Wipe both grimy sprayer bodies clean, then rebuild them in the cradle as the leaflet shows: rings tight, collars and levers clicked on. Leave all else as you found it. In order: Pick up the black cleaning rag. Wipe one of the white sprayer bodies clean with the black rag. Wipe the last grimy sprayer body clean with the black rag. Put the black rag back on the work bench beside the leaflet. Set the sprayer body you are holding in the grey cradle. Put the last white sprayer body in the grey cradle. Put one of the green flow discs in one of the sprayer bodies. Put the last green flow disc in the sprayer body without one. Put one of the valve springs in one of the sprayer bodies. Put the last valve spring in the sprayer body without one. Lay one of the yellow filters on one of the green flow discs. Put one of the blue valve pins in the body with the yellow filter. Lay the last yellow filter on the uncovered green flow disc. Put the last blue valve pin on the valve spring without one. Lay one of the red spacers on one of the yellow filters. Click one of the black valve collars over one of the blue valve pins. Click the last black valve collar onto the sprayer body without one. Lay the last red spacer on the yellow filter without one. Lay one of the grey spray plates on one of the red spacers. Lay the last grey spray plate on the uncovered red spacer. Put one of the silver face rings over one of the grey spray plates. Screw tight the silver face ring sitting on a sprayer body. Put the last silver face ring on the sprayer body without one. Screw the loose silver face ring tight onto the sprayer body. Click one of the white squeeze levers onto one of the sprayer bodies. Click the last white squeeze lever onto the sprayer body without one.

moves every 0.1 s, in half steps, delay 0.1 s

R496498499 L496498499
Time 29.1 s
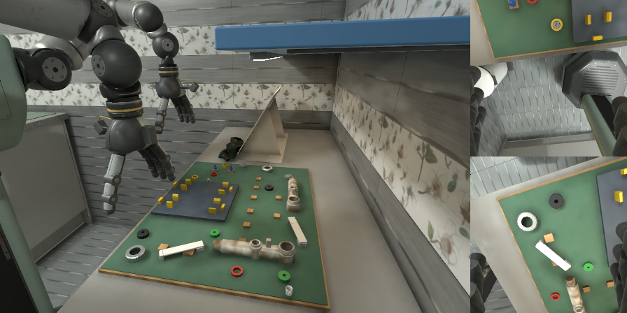C521 R452559361500600500539500592126t500425645i523574647m500574647r477574647e396468314 L450547448500600499460499408126t500576645i523426647m500426647r477426647e399458500

B501503501
B503511505
B505521510
B508532515
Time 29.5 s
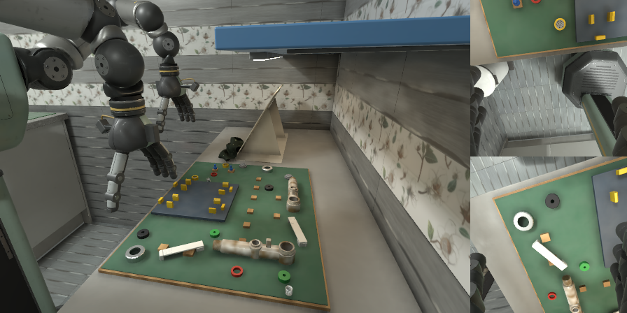C521 R454559364500600500538500592126t500425645i523574647m500574647r477574647e397468316 L450547451500600500461500408126t500576645i523426647m500426647r477426647e400459502

B510541519
R503500507 L503502507 B512548521
B513553524
B514557526
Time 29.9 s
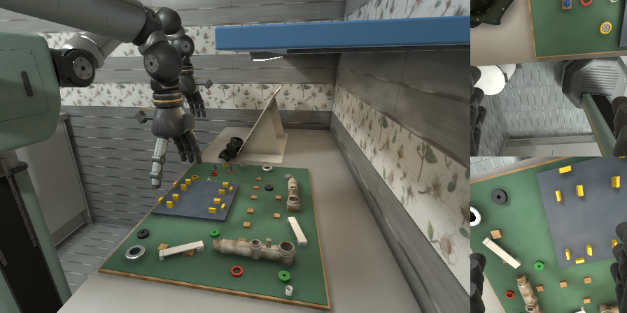C521 R469559392500600500532500595126t500425645i523574647m500574647r477574647e417468342 L460547479500600500468499405126t500576645i523426647m500426647r477426647e405459527

B514556526
B513555526
B512553525
B512549523
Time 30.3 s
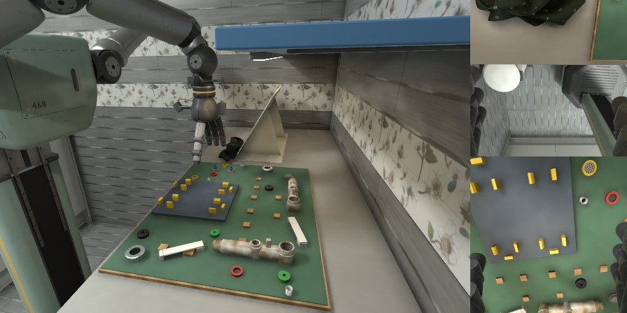C521 R483559425500600500524500597126t500425645i523574647m500574647r477574647e435468369 L467547510500600499476499403126t500576645i523426647m500426647r477426647e408458554

B511541519
B509534516
B506525512
B503513506
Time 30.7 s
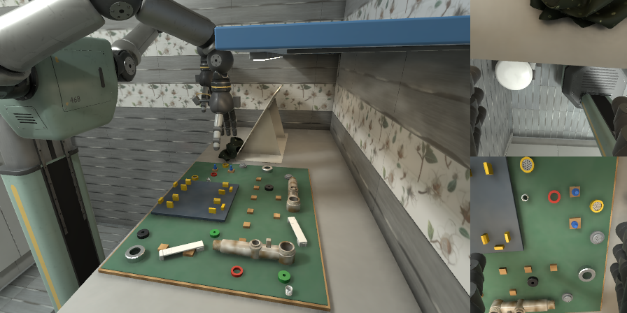C521 R491559446499600499519501598126t500425645i523574647m500574647r477574647e445468387 L470548531500600499480499402126t500576645i523426647m500426647r477426647e410458570

hold
hold
hold
hold
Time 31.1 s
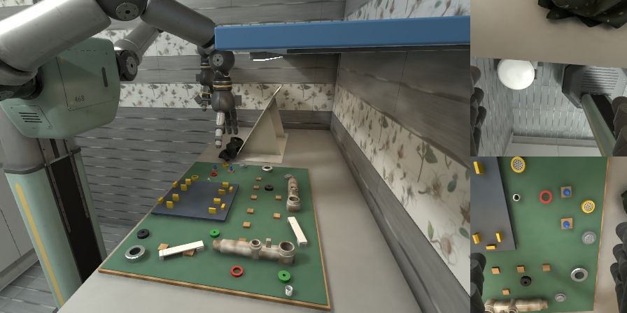C521 R491559445500600500519500598126t500425645i523574647m500574647r477574647e446468388 L470547530500600500481500402126t500576645i523426647m500426647r477426647e410458571

hold
hold
hold
hold
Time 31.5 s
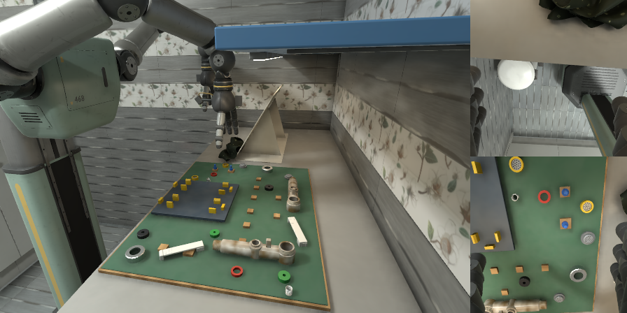C521 R491559447500600499519501598126t500425645i523574647m500574647r477574647e446468389 L470547532500600499481499402126t500576645i523426647m500426647r477426647e410459571

hold
L498498499
L499500502498498499500
L500500504496496498500
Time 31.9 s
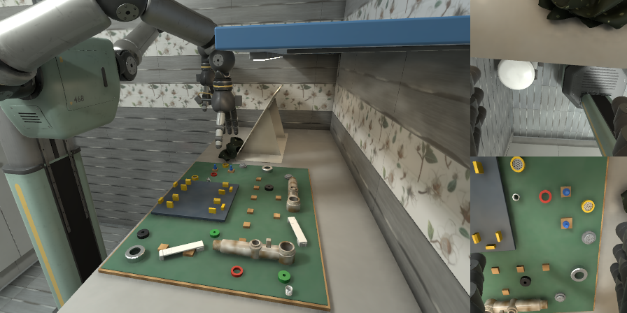C521 R491559446500600500519500598126t500425645i523574647m500574647r477574647e446468389 L470547531500600499481499402126t500576645i523426647m500426647r477426647e409459572

L501498507495494496500
L503498508493492495500
R496498498 L503502508492492494500
L505504509490492494500
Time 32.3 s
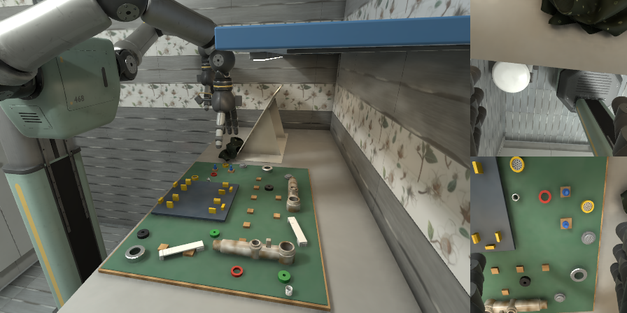C521 R491559447500600500519500598126t500425645i523574647m500574647r477574647e446468389 L472548533504600494486494401126t500576645i523426647m500426647r477426647e406464575

L508506507488490493500
L511508505486490492500
L513510501483490493500
L514512497483490493500e489552521
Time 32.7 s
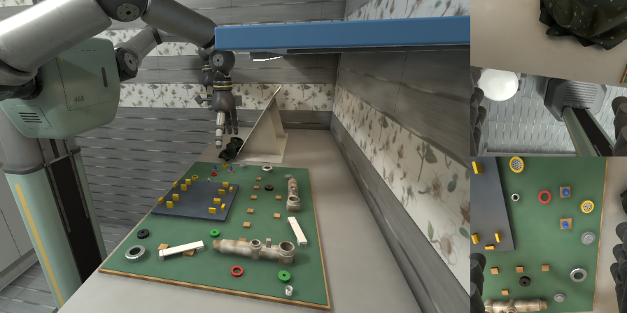C521 R491559447500600500519500598126t500425645i523574647m500574647r477574647e446468389 L475550534510598483493483402126t500576645i523426647m500426647r477426647e402473580

L517514490483492493500e498560521
L520516482481494492500e503566519
L523516475481496492500e509566515
L526516468483498493500e520566510
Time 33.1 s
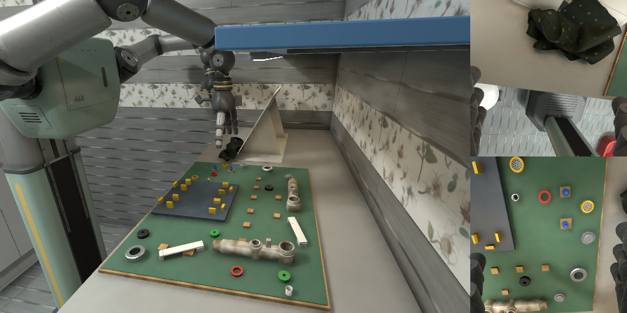C521 R491559447500600500519500598126t500425645i523574647m500574647r477574647e446468389 L480553531516594470497470405126t500576645i523426647m500426647r477426647e402486584

L529512462485500494500e528560505
L530510454485502494500e534560501
L531508450485504494500e538554496
L532504448489506495500
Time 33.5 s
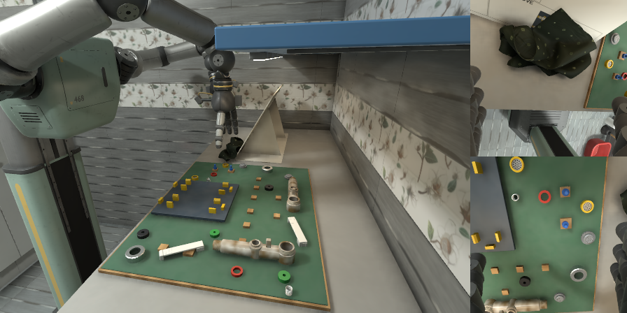C521 R491559447500600500519500598126t500425645i523574647m500574647r477574647e446468389 L486556523519590460495460408126t500576645i523426647m500426647r477426647e406496585

L531500446492506494500
Re500502504 L528498447492506494500e544528488
L525494450494508493500e538518487
L524490452497508492500e543516485
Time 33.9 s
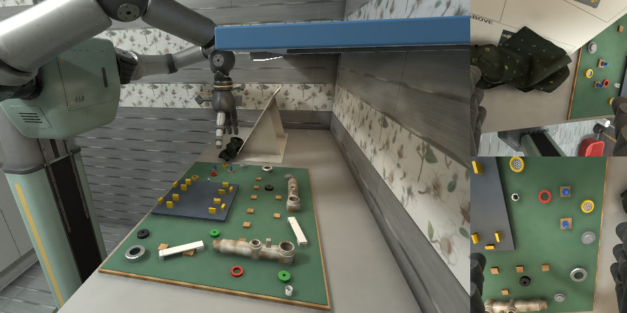C521 R491559447500600500519500598126t500425645i523574647m500574647r477574647e446468389 L494556511520586453489454412126t500576645i523426647m500426647r477426647e416505583

Re500500504 L521492454498508495500e544510483
L519492458500508496500e537506483
L515490467500506496500e533502488
L511492474501504498500e527500487
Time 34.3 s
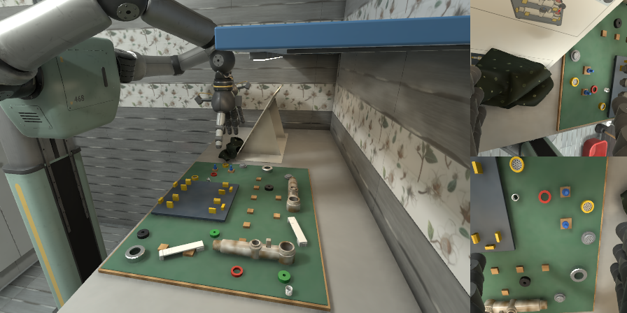C521 R491559447500600500519500598126t500425645i523574647m500574647r477574647e446468389 L499554502520585451481454413126t500576645i523426647m500426647r477426647e424507580

L506492479501504498500
L504492484
L501496492501502498500
hold
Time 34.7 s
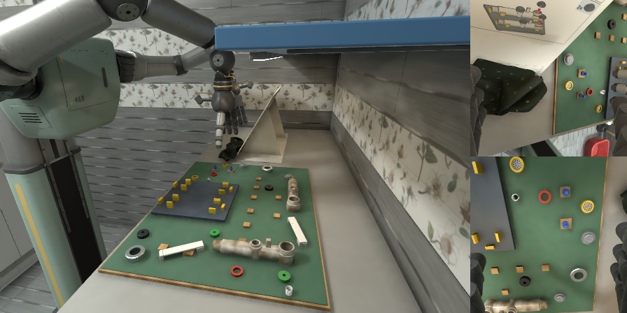C521 R491559447500600500519500598126t500425645i523574647m500574647r477574647e446468389 L501553498520585451478455414126t500576645i523426647m500426647r477426647e429507577

L497498497
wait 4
L494496498
hold
hold
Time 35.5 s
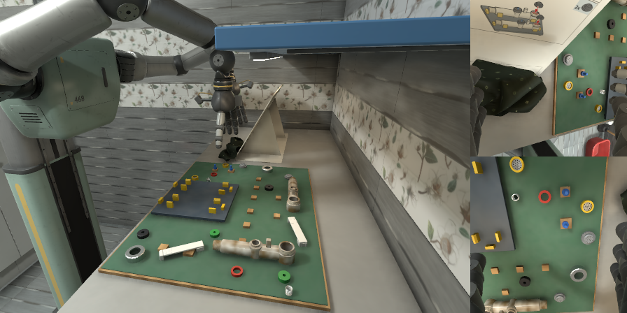C521 R491559447500600500519500598126t500425645i523574647m500574647r477574647e446468389 L500553498520585451478455414126t500576645i523426647m500426647r477426647e429507577

L497496497
hold
hold
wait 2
Re500508506 Le501504498
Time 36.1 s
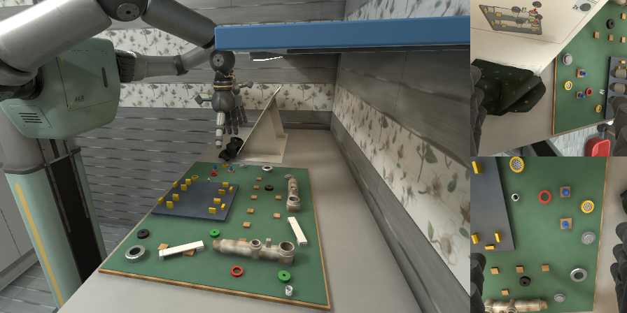C521 R491559447500600500519500598126t500425645i523574647m500574647r477574647e446468389 L500553498520585451478455414126t500576645i523426647m500426647r477426647e429507577

hold
Re497510507 L498496499e505514498
Re495510507 Le506520496
Re494514508 Le508522497
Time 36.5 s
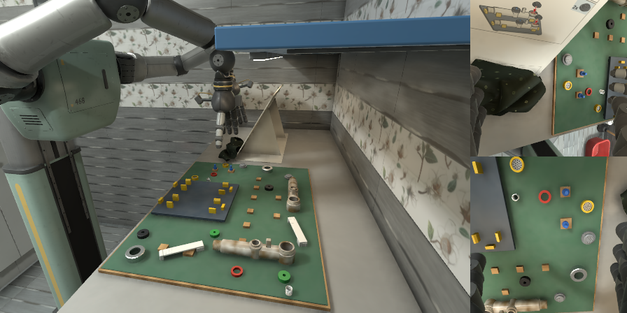C521 R491559447500600500519500598126t500425645i523574647m500574647r477574647e445469389 L500553498520584450478455414126t500576645i523426647m500426647r477426647e429508577

Re494512508 Le509520495
R496496498e494514508 L497496497500500500500e509524495
Re492516510 Le510526496
Re491518511 Le511526494
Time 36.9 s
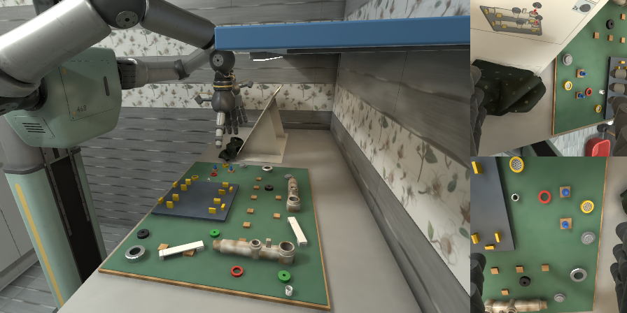C521 R491559447500600500519500598126t500425645i523574647m500574647r477574647e443472390 L500553498520584450478454414126t500576645i523426647m500426647r477426647e431514576

Re491520511 Le511526494
Re491518511 Le509518495
Re490520513 Le506512496
Re489520515 Le503508497
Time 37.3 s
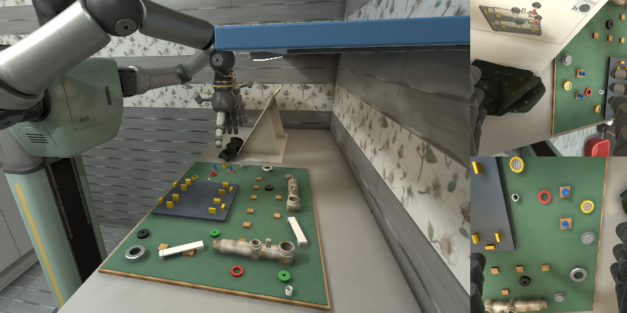C521 R491559447500600500519500598126t500425645i523574647m500574647r477574647e441476391 L500553498520584450478454414126t500576645i523426647m500426647r477426647e433518575

Re488522514 L498498499e502506496
Re489522515 Le502506496
Re489522517 Le502506496
Re489520517 Le500506496
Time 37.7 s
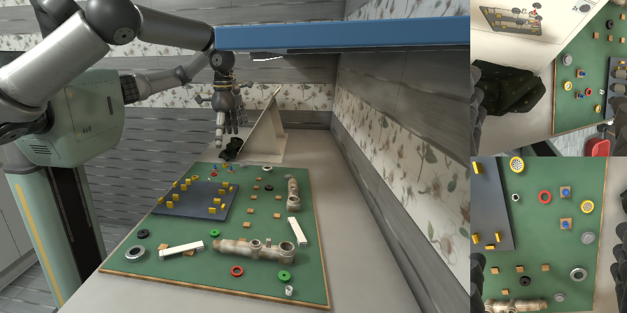C521 R491559447500600500519500598126t500425645i523574647m500574647r477574647e439479392 L500553498520584450478454414126t500576645i523426647m500426647r477426647e433519575

Re489520517 L499496497e500506496
Re489520517 Le500506494
Re489520517 Le502504496
R497500497e491518518 Le500504496
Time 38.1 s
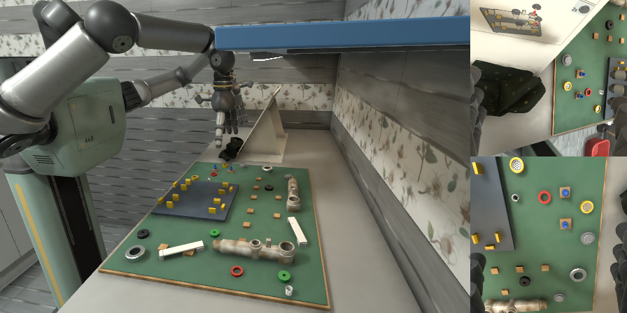C521 R491559447500600500519500598126t500425645i523574647m500574647r477574647e436483395 L500553498520584450478454414126t500576645i523426647m500426647r477426647e432520574

Re491518516 Le499504497
Re493516517 Le499504497
R496500498e494514515 Le501504498
Re495512513 L498500499
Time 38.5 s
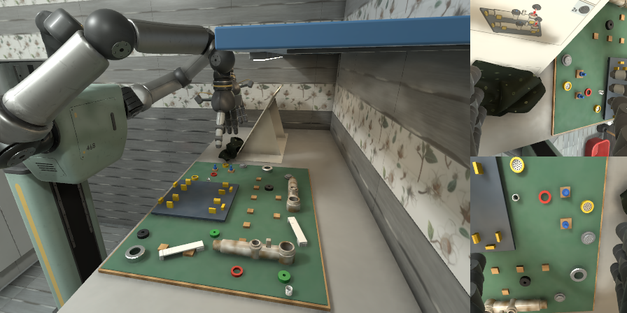C521 R491559447500600500519501598126t500425645i523574647m500574647r477574647e433487397 L500553498520584450478454414126t500576645i523426647m500426647r477426647e432521573

hold
hold
hold
hold
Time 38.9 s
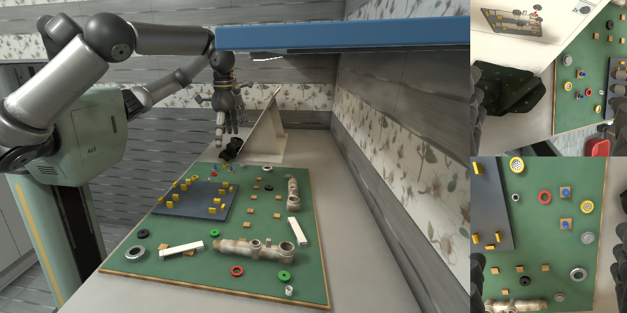C521 R491559447500600500519501598126t500425645i523574647m500574647r477574647e433487398 L500553498520585450478455414126t500576645i523426647m500426647r477426647e432521573

R505506472499472497500t500502500i500498500m500498500r500498500e490488483 L480532502513498501500t500497500i500503500m500503500r500503500e488494502
R512514440500442496500t500506500i500494500m500494500r500494500e478472459 L460568507530498501500t500494500i500506500m500506500r500506500e487486501
R514514417498426495500t500509500i500491500m500491500r500491500 L451590508540500503500t500491500i500509500m500509500r500509500e498482495
R517516410499416493500t500511500i500490500m500490500r500490500 L456602506543500505500t500490500i500510500m500510500r500510500e511470485
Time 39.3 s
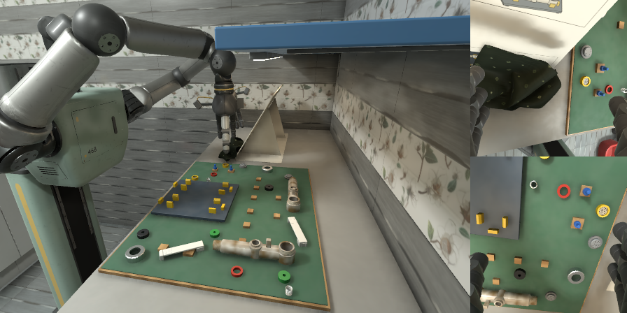C521 R494561436503600499482502598120t500430645i523568647m500568647r477568647e429483390 L494566500519593467479471407120t500570645i523432647m500432647r477432647e430519573

R520520409496412494500t500510500i500490500m500490500r500490500 L470610505542500504500t500490500i500511500m500511500r500511500e522462472
R521520407494410493500t500508500i500489500m500489500r500489500 L481606503535500504500t500492500i500504500m500504500r500504500e536472465
R520518409492410493500t500506499i500489499m500489499r500489499 L490576503521498502500t500494500i500504500m500504500r500504500e531492476
R519516411492412493500t500506499i500489499m500489499r500489499e495502444 L496538500t500499501
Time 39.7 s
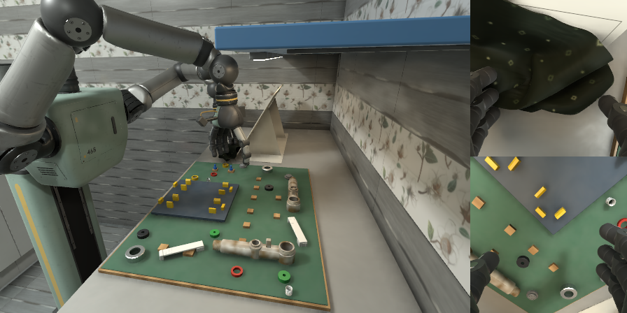C521 R498565418507600499430506571099t500440646i523556647m500556647r477556647e426480380 L490587501516598490480494402102t500561646i523441647m500441647r477441647e435513568

R517518410490412494500t500506500i500490500m500490500r500490500e508520434 L496514500t500485502i500511501m500511501r500511501
R519520406488410493500t500507499i500489500m500489500r500489500e511528431 Lt500465498i500522500m500522500r500522500
R521520407487410495500t500509499i500489500m500489500r500489500e510530433 Lt500452492i500528499m500529499r500528499
R520520409485412494500t500510500i500488500m500488500r500488500e510536433 Lt500463492i500522498m500523498r500523498
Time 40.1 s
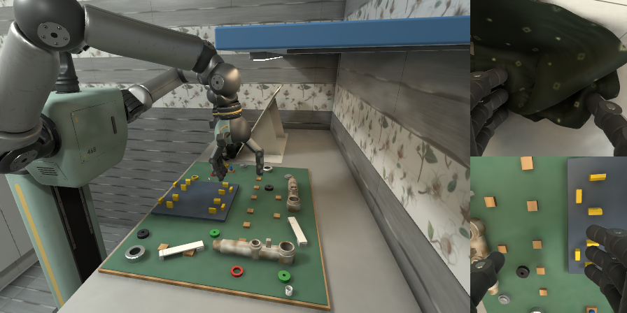C521 R503570398513599498401513510080t500446645i523543646m500543646r477543646e426482365 L489590502516598492481495402068t500541647i523456647m500455647r477455647e436514567

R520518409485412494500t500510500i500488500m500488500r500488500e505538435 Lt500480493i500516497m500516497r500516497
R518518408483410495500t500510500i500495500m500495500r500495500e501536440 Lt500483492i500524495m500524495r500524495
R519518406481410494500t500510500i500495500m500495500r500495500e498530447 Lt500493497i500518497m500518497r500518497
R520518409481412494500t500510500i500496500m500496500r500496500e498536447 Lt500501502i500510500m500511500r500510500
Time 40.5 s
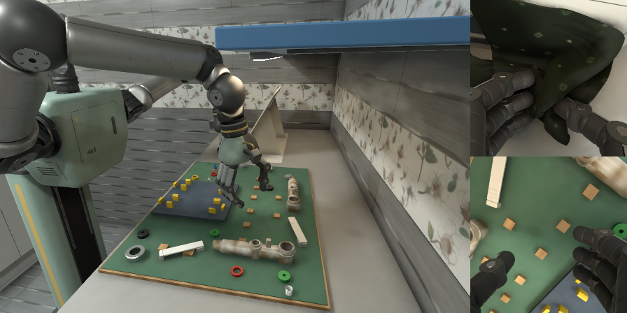C521 R509575375519598497422513438057t500458645i523532646m500532646r477532646e426491348 L490590501516598491481495402006t500509638i523485643m500485643r477485643e436514567

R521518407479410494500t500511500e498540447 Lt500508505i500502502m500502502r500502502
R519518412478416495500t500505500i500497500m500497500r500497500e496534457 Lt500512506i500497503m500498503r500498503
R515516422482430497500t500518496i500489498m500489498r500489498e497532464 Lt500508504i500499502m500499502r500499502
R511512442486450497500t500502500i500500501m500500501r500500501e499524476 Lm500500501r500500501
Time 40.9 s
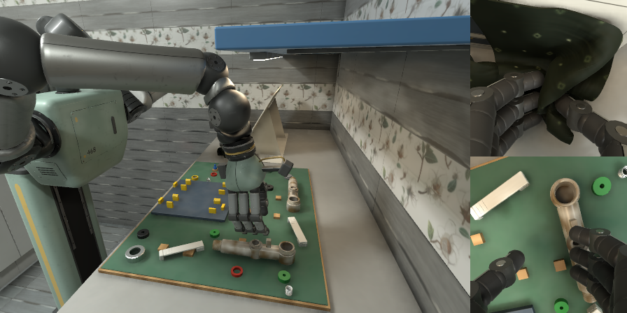C521 R514579356524597496473503404041t500468645i523527646m500527646r477527646e425498337 L490590501516598491481495402015t500518643i523486646m500486646r477486646e436514567

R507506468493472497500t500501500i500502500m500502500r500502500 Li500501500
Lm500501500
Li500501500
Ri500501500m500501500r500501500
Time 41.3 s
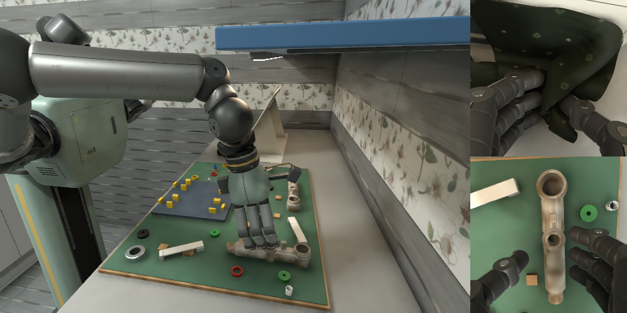C521 R515580352526597496485500401041t500470644i523528646m500528646r477528646e424500335 L489590501516598491481494402016t500520644i523486646m500486646r477486646e436514567

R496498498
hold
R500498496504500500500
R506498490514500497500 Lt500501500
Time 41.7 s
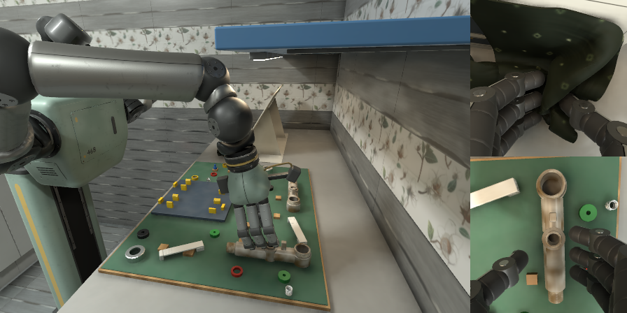C521 R515580352526597498485501401041t500470644i523529646m500529646r477529646e424500335 L490590501516598491481495402015t500520644i523487646m500487646r477486646e436514567

R509500482519500497500
R510502480516500498500
R509500484510500497500
hold
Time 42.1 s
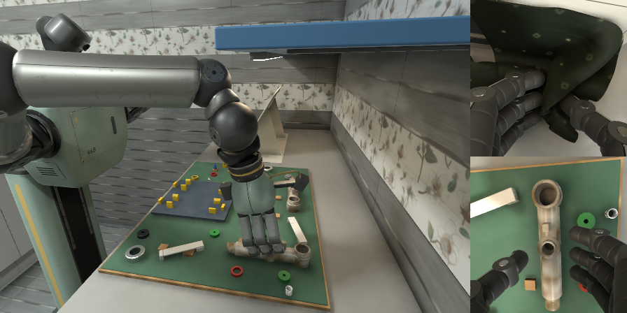C521 R517580349527596508485512402041t500470644i523529646m500529646r477529646e423503331 L490590501516598491481495402016t500521644i523487646m500487646r477486646e436514567

hold
hold
hold
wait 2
R496498498
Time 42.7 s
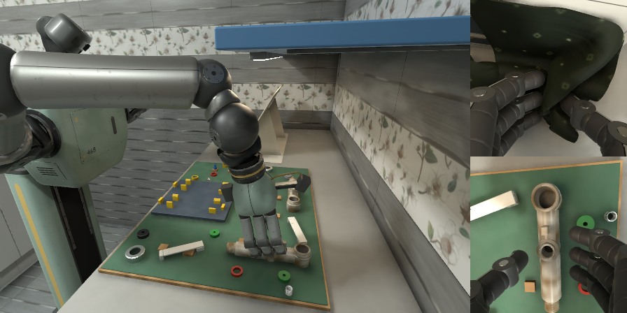C521 R518580348528596508485513402041t500470644i523529646m500529646r477529646e423503331 L490590501516598491481495402016t500521644i523487646m500487646r477486646e436514567

hold
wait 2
R501518503502500501500 Lt500498500i500501500m500501500r500501500
R504538502
R504540502
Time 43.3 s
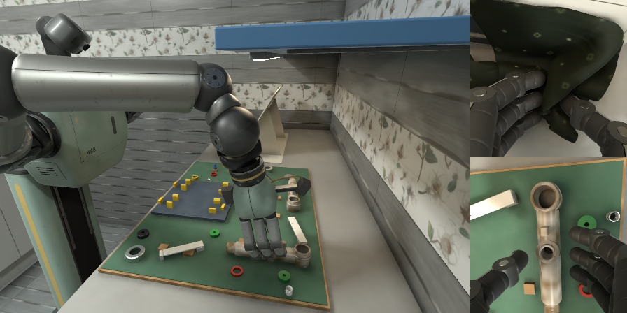C521 R518583349527596509485514402041t500470644i523529646m500529646r477529646e423504331 L489590501516598491481495402015t500520644i523487646m500487646r477487646e436514567

R502530501501500498500 Lt500498500i500501500m500501500r500501500
R499518502 Lr500502500
R498504499 Li500501500m500502500
Lt500498500i500501500
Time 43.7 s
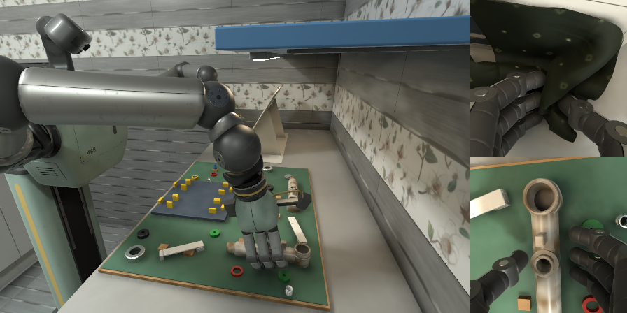C521 R519588349528596509485514402041t500470644i523529646m500529646r477528646e424507330 L489590501516598491481495402012t500518644i523488646m500488646r477488646e436514567

Lr500501500
Rr500501501 Li500501500r500501500
Lt500498500i500502500m500502500
Lr500502500
hold
Lt500498500i500502500m500502500r500502500
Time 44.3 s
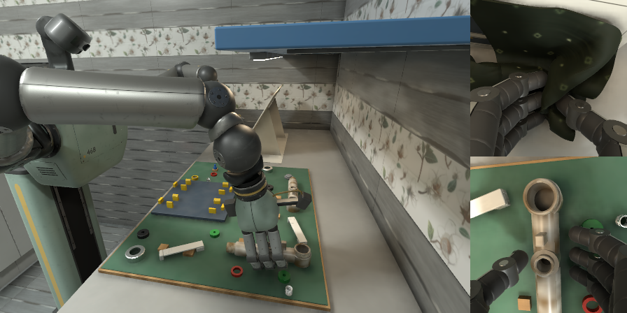C521 R519588349528596509485514402041t500470644i523529646m500529646r477528646e424507330 L489590501516598491481495402008t500516644i523490646m500490646r477490646e436514567

hold
Rr500502501 Lr500502500
Li500501500m500502500
Li500501500
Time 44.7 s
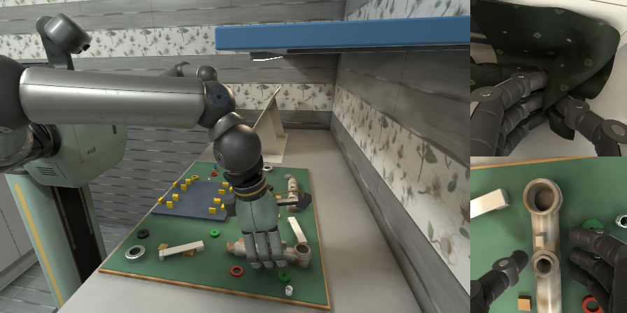C521 R519588349528596509485514402041t500470644i523529646m500529646r477529646e424507330 L489590501516598491481495402006t500515644i523492646m500491647r477492646e436514567

Lt500499500m500502499
Li500501500r500501500
hold
Lm500501500
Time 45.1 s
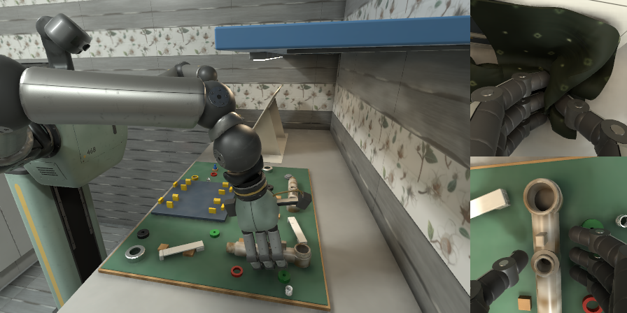C521 R519588349528596509485514402041t500470644i523529646m500529646r477529646e424507330 L489590501516598491481495402004t500515644i523493646m500492646r477493646e436514567

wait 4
Rr500502501 L500500500
Lt500501500
hold
Rr500503501
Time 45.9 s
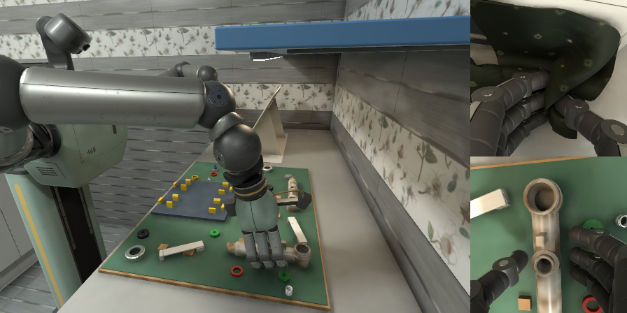C521 R519588349528596509485514402041t500470644i523529646m500529646r477529646e424507330 L490590501516598491481495402005t500515644i523493646m500492646r477493646e436514567

hold
Rt500503500i500497500m500497500r500497500
R498504499t500506500i500493500m500493500r500493500
R500506500t500509500i500490500m500490500r500490500
Rt500511500i500489500m500489500r500488500
R501508503t500498500i500495500m500495500r500488500
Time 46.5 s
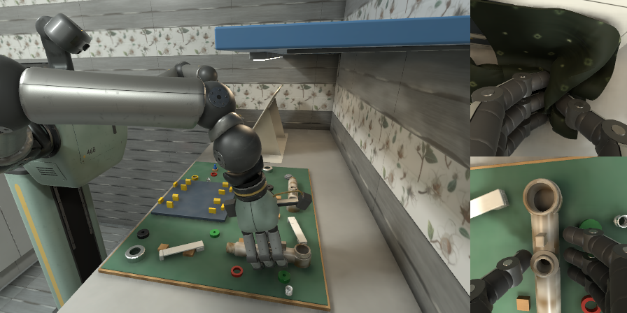C521 R519588349528596509485513402026t500477645i523520647m500520647r477523647e425507330 L490590501516598491481495402005t500516644i523493646m500493646r477493646e436514567

R499510502t500496500i500495500m500499500r500495500
Ri500496500m500501500r500495500 L498484499498502499500
Rr500495500 L498456499494502498500
R498498506 L501420498491502496500e472470506
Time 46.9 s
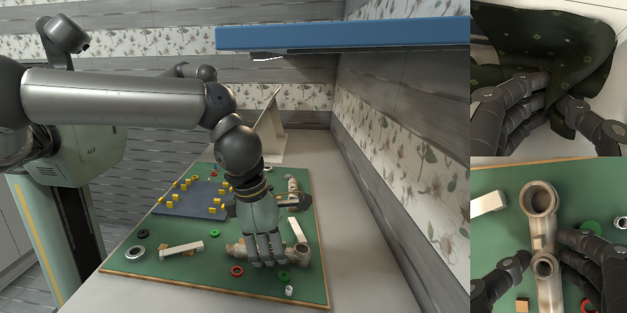C521 R519588348528596509485513402028t500473645i523515647m500519647r477520646e425508330 L490588501517598490480494402005t500516644i523493646m500493646r477493646e436514567

R494478504502504501500 L503386497487502495500e464458505
R480460511501520503500m500499500r500499500 L504364491483504493500e470462500
R457450536501546507500t500509497i500496498m500495498r500497498 L502356484481504492500e479464494
R436460560503564510500t500520494i500490497m500489497r500492497 L502366464482500497500t500498500i500495500m500495500r500495500e489450478
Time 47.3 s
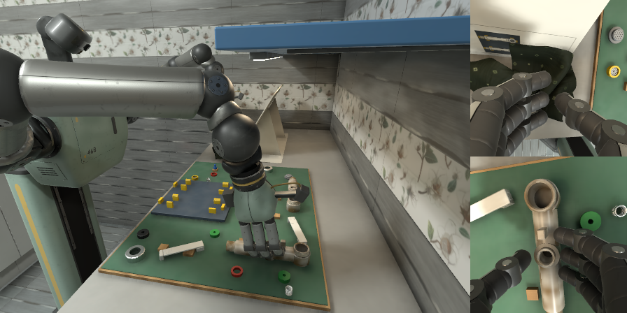C521 R517583351526596506474513404029t500473645i523514647m500519647r477517647e424505331 L491562500521596479477484404005t500516644i523493646m500493646r477493646e429508569

R428478574501566509500t500522492i500489496m500488496r500490496 L496392431480492507500e500434459
R452496549500542504500t500496502i500503501m500502501r500501501 L495440439486492507500e503452467
R482500518t500492504m500503502r500503502 L498480473i500498501
Rt500493505i500508503m500504503
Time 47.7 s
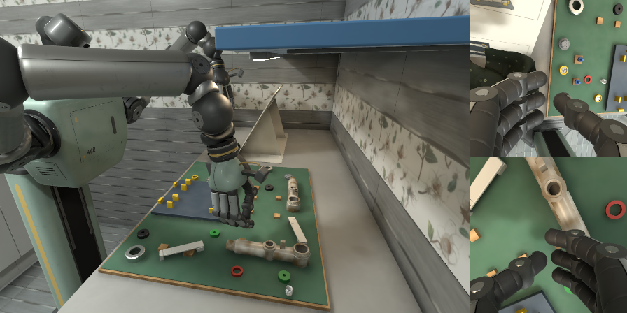C521 R505579363523597498440512421013t500483643i523510645m500513645r477512645e422501332 L490543489519593469481473406008t500514644i523488646m500488646r477488646e427496563

R499498502499500502500t500500502r500502501
hold
R498500499t500504499i500498499m500497499r500498500
Rt500513494i500493497m500492497r500492497
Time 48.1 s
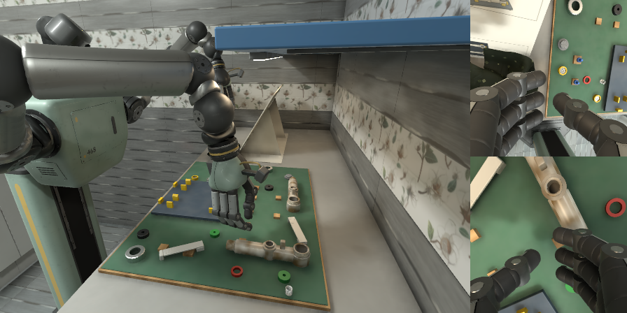C521 R505579363522597497440511421013t500483644i523513646m500514647r477514646e422501332 L490544489519593469481472406008t500514644i523488647m500488646r477488646e427497563

R500498496500496500500t500498500i500504500m500504500r500504500 L497504501t500503500i500497499m500497500r500497500
R514498482499484497500t500492502i500510501m500509501r500509501 L497526507506500500500t500506500i500494499m500494500r500494500
R529498466500468494500t500485503i500514502m500514502r500514502 L497548514510500502500t500509500i500491500m500491500r500491500
R539500451500456494500t500485502i500513501m500513501r500513501 L496558516513500501500t500511500i500489500m500489500r500489500
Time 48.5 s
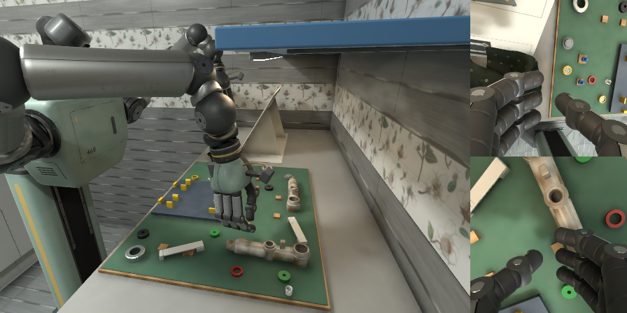C521 R507579360523597499447512416017t500483644i523517646m500517646r477517646e422501332 L490548490519594472481475405015t500517644i523485646m500485646r477485646e427497564

R544500445499452491500i500510500m500510500r500510500 L495562517513502501500t500512500i500488500m500488500r500488500
R538500455499460491500t500493500r500507500 L494564519514502502500t500513500i500488500m500488500r500488500
R526498469499474493500 L494562519514500502500t500513500i500488500m500488500r500488500e512508498
R512498486 L494564521513500501500t500513500i500488500m500488500r500488500e510506496
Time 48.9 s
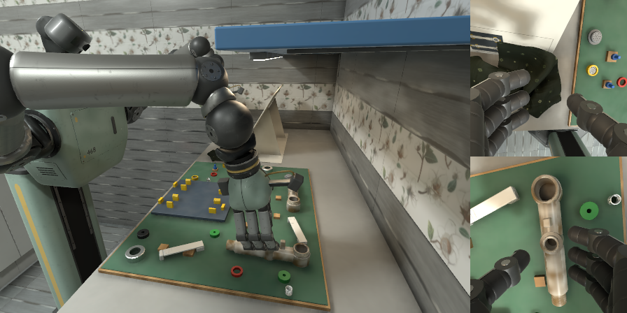C521 R516579350528596507476514404040t500471645i523528646m500528647r477528647e422504330 L490562494518597481481485403041t500530645i523471646m500471646r477471646e430501564

R502498496498496499500 L494562519513502501500t500513500i500488500m500488500r500488500
L495560517512502503500t500513500i500488500m500488500r500488500
L496550516510500502500t500513500i500488500m500488500r500488500
L496528509506500500500t500513500i500488500m500488500r500488500
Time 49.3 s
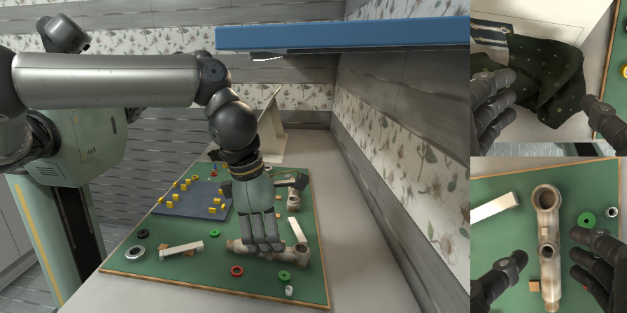C521 R518579349528596507480513403041t500470645i523529646m500529647r477529647e423504331 L489576499516598490480493402069t500544645i523457646m500457647r477457646e432503564

Lt500511500i500489500m500489500r500489500
Lt500508500
hold
hold
